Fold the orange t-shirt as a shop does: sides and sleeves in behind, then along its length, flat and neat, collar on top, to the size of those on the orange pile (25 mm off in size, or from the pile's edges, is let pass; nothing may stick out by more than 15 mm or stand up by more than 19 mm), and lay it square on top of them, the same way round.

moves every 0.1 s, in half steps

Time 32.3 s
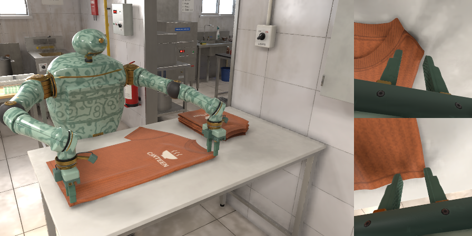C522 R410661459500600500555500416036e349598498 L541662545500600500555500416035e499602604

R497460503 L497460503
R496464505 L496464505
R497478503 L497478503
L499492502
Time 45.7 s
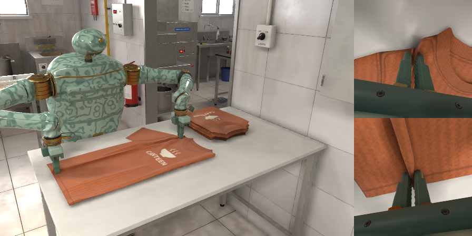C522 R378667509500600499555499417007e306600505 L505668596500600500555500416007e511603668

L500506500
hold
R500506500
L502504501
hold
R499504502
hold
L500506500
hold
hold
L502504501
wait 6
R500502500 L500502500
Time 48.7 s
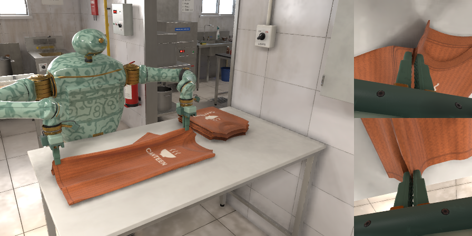C522 R385650498502600496555496416004e310595503 L513650586502600497554496416006e513598661

R521458465493500497500 L522456469495500496500
R522458464495500496500 L522456466494500495500
R521458465494500495500 L522456466494500495500
R521456465494500495500 L522458466494500495500
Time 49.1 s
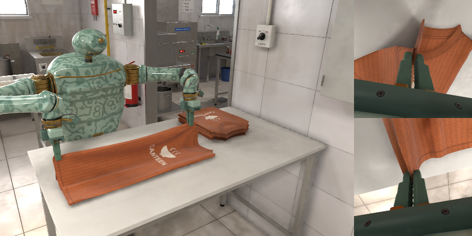C522 R389641490505600493554491417004e314591502 L517641579505600493554491416006e514595656

R522458466493500497500 L523458465494500495500
R523458465493500497500 L523458465494500495500
R522458464493500497500 L523458465493500497500
R520458462494500495500 L523458465493500497500
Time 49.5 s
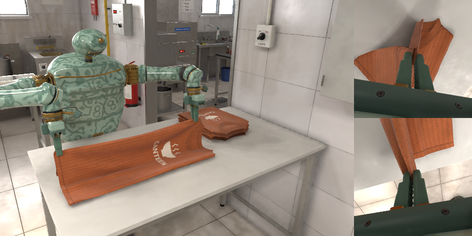C522 R394632483508599488554486417004e318588501 L523632571507599488554486417006e514593650

R522458464495500496500 L523456465494500495500
R522458464494500498500 L522458466494500495500
R522458464493500497500 L523458465494500495500
R522460464493500497500 L525460466494498495500
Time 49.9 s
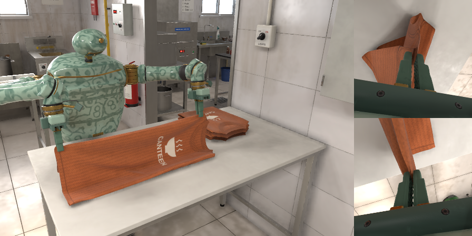C522 R399623475510598485554481418004e323584500 L528624563510598484554481418006e514589643

R522458464493500497500 L523458465494498495500
R522460464493500497500 L523458465494500495500
R522458464494500495500 L523458465494500495500
R521462465494500495500 L522460466494500495500
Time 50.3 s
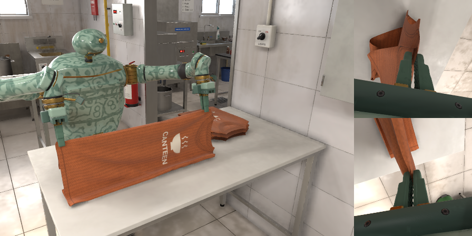C522 R404615467513597481553477419004e329580499 L533615556513597480553476419006e512586635

R518464468493502497500 L520464470494500495500
R518466471493502497500 L520466472494500495500
R517470475495500496500 L517470475495500496500
R513474477495500496500 L515474479495500496500
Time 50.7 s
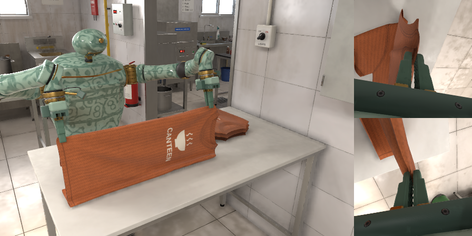C522 R408609461515596477552473419004e334576500 L537609550515596477553472420006e511583629

R511476480 L512476482
R508480484496500499500 L510480485497500497500
R507484488 L507484488497500497500
R506488489 L506488492
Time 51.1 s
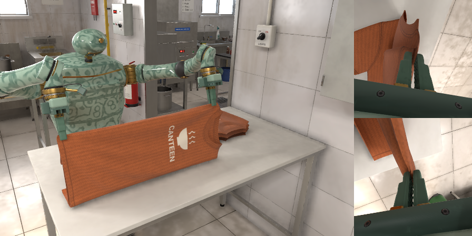C522 R410605458516596475552471420004e337574500 L539605546516595475552470420006e509581624

R503490493498500499500 L505490494
hold
hold
R499498502
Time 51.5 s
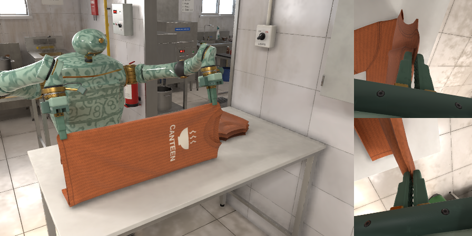C522 R411604457516595475552470420004e338574500 L539605546517595475552470420006e508580623

hold
L499498502
hold
hold
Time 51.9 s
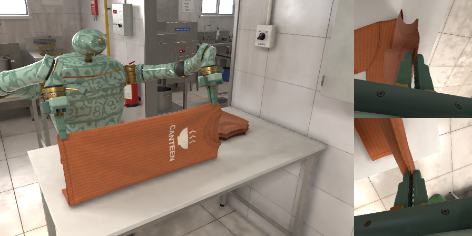C522 R411604457516595475552470420004e338574500 L539605546517595475552470420006e508580623

hold
hold
hold
hold
hold
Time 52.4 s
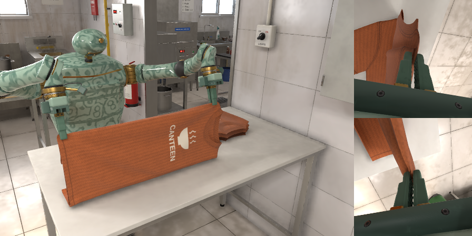C522 R411604457516595475552470420004e338574500 L539605546517595475552470420006e508580623

hold
hold
hold
hold
hold
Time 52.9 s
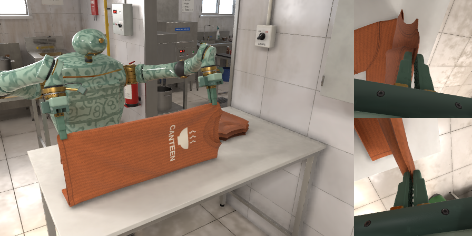C522 R411604457516595475552470420004e338574500 L539605546517595475552470420006e508580623

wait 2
R497500503 L499500504
R495504506 L497504507
R492508509 L494508511
R493510512 L493510512
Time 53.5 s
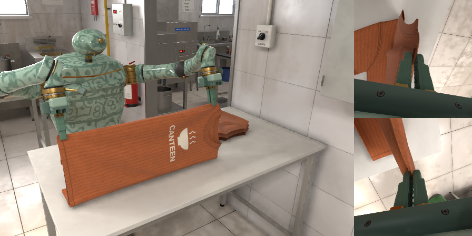C522 R410605458516595475552470420004e337574500 L539606547517595475552470420006e509581625

R491512514 L491512514
R489516517 L489516517
R486520520 L486518520
R484522523502500501500 L485522524502500501500
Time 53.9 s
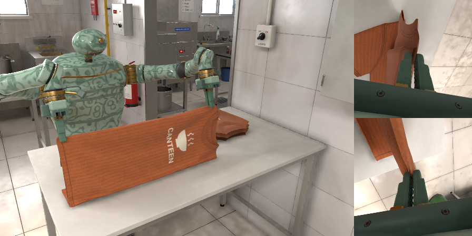C522 R408609461516595475552470420004e333577500 L537609550517595475552469420006e511584630

R483526527 L484526526
R482528529502500501500 L483528527
R480532530 L480532530502500501500
R478534534502500501500 L478536534
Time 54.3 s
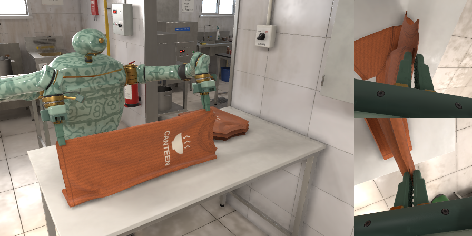C522 R404615467516596476552471420004e327580500 L533615555516596475552471420006e513587637

R478536534 L478536534502500501500
R477536535502500501500 L477536535
R478534534502500501500 L478536534502500501500
R477536535502500501500 L478538536504500501500
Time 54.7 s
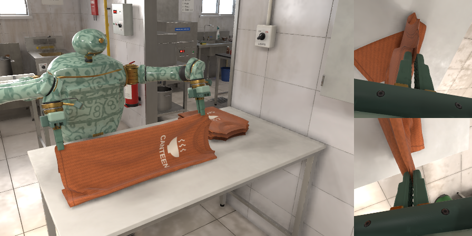C522 R400623474515596477552472419004e321584500 L528623562516596476552471420006e514591645

R478536536502500501500 L479536535
R478538536 L477536535
R478536534502500501500 L478534534502500501500e500506538
R478536534 L478536534
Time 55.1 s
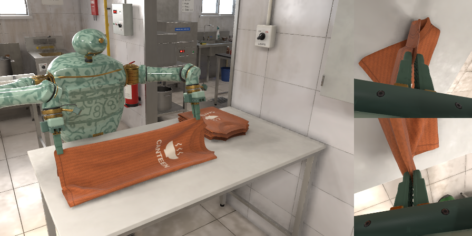C522 R395631481514596477552473419004e316588501 L524631569515596478553473419006e514594653

R478536534502500501500 L479536535502500501500
R477536535503500503500 L478538536503500503500
R478536536 L478536536
R478536534 L478536534
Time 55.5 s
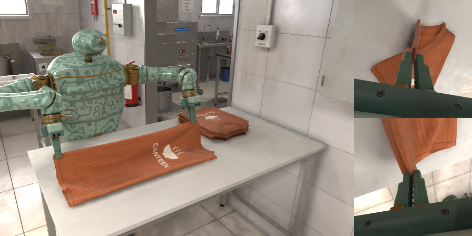C522 R391639488513597479553475419004e311591503 L519639576514597479553474419006e513596660

R478536534 L478538534502500501500
R478536534503500500500 L478536534
R478536536 L478536534502500501500
R479536535502500501500 L478536534
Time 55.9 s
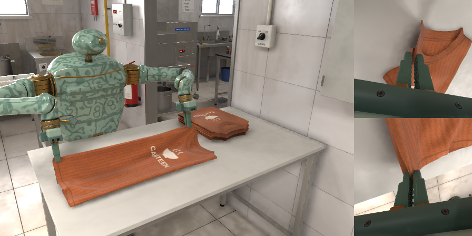C522 R386647495513597480553476419004e306594505 L515647583514597479553475419006e512598667

R478536534 L478536534502500501500
R478534534502498501500 L479536535
R479532532 L479534532504500501500
R480532530502500501500 L480532530
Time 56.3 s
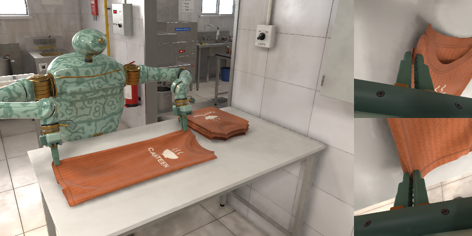C522 R382654502513597481554477419004e302597507 L510655590513597481553477419006e510600673

R484528526 L484528526
R485524524502500501500 L485524524
R487520523 L485522521
R488518518 L488518518502500501500
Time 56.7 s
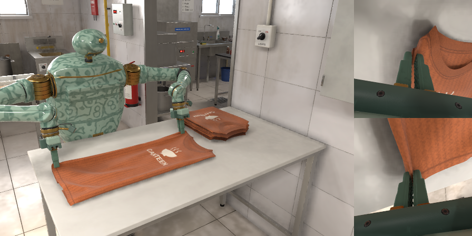C522 R379660507512598482554478418004e300599508 L507661595513597481553478418006e509600677

R490516515502500501500 L490516515
R493512512 L493512512
R495508509 L495508509
R495506506 L497506507
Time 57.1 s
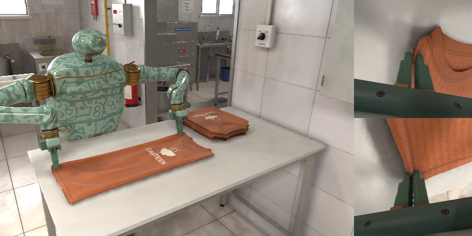C522 R377663510511598482554479418004e299600509 L505663598512598482553478418006e508601679

hold
hold
R499500502
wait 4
R500498500500500500528 L499500502500500500525
